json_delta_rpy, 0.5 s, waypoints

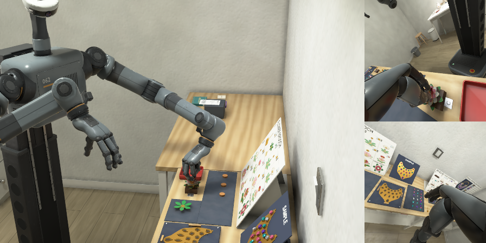R 540 -239 356, 0 0 -100, 100 0 0, 96, tips 17 -13 122, 29 106 123, 6 107 125, -18 107 121. L 550 248 64, -1 1 -100, 31 95 1, 5, tips 17 -36 124, 24 -58 125, 6 -58 125, -13 -40 61. Base. Camera 1413 -1120 967, -51 77 -38, 84 55 -2

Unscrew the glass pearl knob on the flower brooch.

{"right": {"position": {"x": -0.6, "y": 0.8, "z": 0.3}, "rotation": {"roll": -0.1, "pitch": 0.0, "yaw": 0.0}}, "left": {"position": {"x": -2.0, "y": -2.7, "z": 1.1}, "rotation": {"roll": -0.2, "pitch": -0.6, "yaw": 63.7}, "grip": 0.00, "thumb": {"thumb_x": 0.8, "thumb_y": -7.2, "thumb_z": -1.9}, "index": {"index_x": 0.0, "index_y": 3.8, "index_z": -1.1}, "middle": {"middle_x": 0.0, "middle_y": 3.3, "middle_z": -1.6}, "ring": {"ring_x": 0.0, "ring_y": -0.5, "ring_z": -2.1}}}
